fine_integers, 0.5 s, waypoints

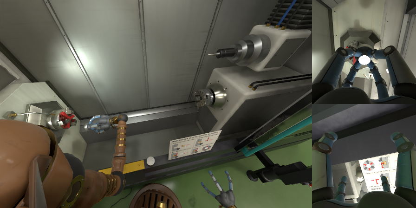R 379 -411 286, 87 35 -34, 9 58 81, 195, tips 0 -110 179, 110 0 179, 0 109 179, -109 0 179. L 444 660 580, -30 92 -25, -57 -39 -72, 29, tips 0 27 176, 25 2 178, 0 -22 177, -24 1 178. Base. Head 14 46. Camera 112 21 1334, 67 17 -72, 24 -97 0
37862,-41148,28579,6623,19301,9355,19540,0,-10969,17889,10950,2,17894,1,10948,17895,-10949,1,17895,44376,65956,57997,-18511,3842,7232,2923,0,2716,17594,2487,154,17810,36,-2167,17730,-2368,106,17764,0,0,0,2455,8005

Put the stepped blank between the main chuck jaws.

37847,-41132,28589,6621,19282,9371,19540,0,-10955,17894,10935,2,17900,1,10935,17900,-10935,2,17900,48839,75127,62154,-16205,2774,9619,1476,0,1180,16773,-730,-71,15810,-11,666,15849,607,-168,15872,1,-2,3,2455,8005
